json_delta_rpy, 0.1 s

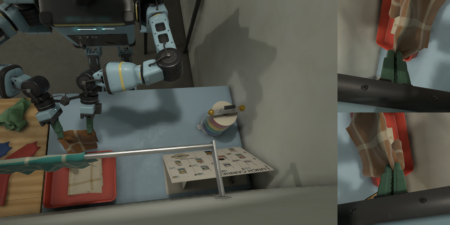R 561 -156 224, 71 23 -67, 69 -2 72, 3. L 553 -41 232, 71 -13 -69, -70 0 -72, 2. Base. Camera 831 164 1106, -35 14 -93, 12 99 10

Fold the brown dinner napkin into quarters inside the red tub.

{"right": {"grip": 0.00}, "left": {"grip": 0.01}}
